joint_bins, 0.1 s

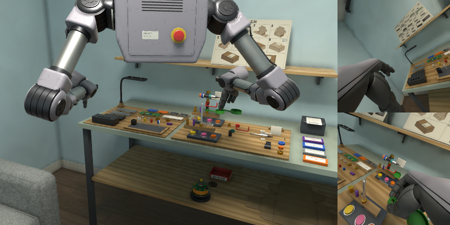R joints -31 36 130 14 -56 53, 360 -348 965, 10 27 -96, 94 -35 0, 17, tips 15 31 124, 22 62 125, 5 63 126, -12 43 55, -28 40 51. L joints -44 20 136 -17 -27 34, 339 310 1030, 50 0 -86, -86 0 -50, 96, tips 15 12 123, 26 -105 124, 5 -106 125, -16 -106 122, -40 -102 103. Torso joints 651. Base. Camera -1011 89 1377, 95 -12 -30, -12 -99 2

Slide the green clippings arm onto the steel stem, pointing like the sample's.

144 108 135 124 103 113 6 128 128 128 128 128 128 128 128 128 128 128 128 128 128 128 128 127 128 129 128 126 255 128 128 128 128 128 128 128 128 128 128 128 128 128 128 128 128 128 128 128
